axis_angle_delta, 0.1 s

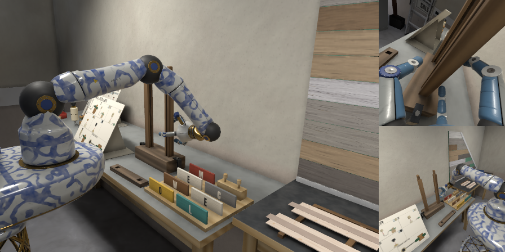R 590 77 139, 3 97 -23, 100 -3 0, 85, tips 0 -51 147, 44 25 147, -44 25 147. Base. Camera -173 -824 497, 67 69 -27, 72 -70 2

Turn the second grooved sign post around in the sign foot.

position: 0.0 0.0 0.0; gripper: 6.3; thumb: 0.0 1.3 0.1; index: -1.0 -0.6 0.0; middle: 1.2 -0.6 0.0
